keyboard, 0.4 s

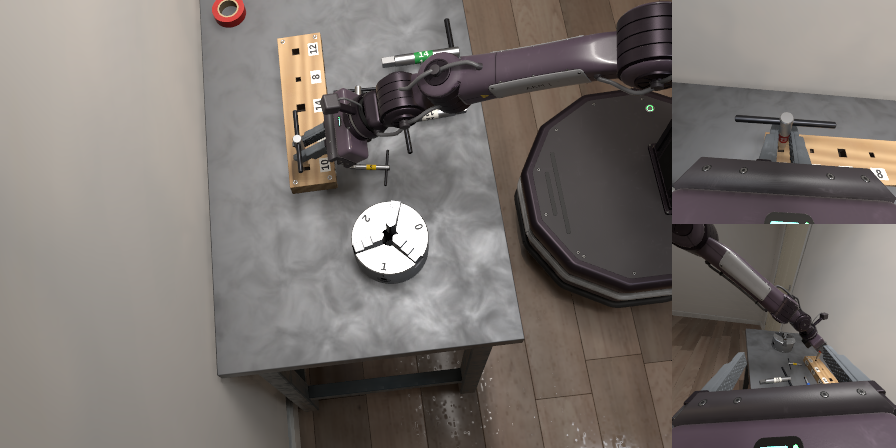R 106 1035 818, -27 16 -95, -92 -35 20, 110. L -185 1184 559, -80 60 -7, -9 0 100, 14. Camera 1284, -10 94 34, 99 11 0

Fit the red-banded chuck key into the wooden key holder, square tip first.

L> f6 s1 x14
